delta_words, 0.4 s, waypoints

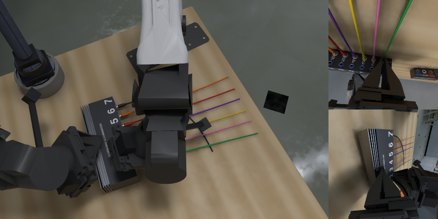R -155 585 226, 61 72 32, 63 -69 35, 0. L -67 623 187, -50 85 -18, 33 0 -94, 5. Camera 643, -4 90 44, 100 4 0

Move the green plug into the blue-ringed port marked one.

R tipaway 0 L right 16 away 8 tipaway 1 ccw 1 tipright 2 close 5
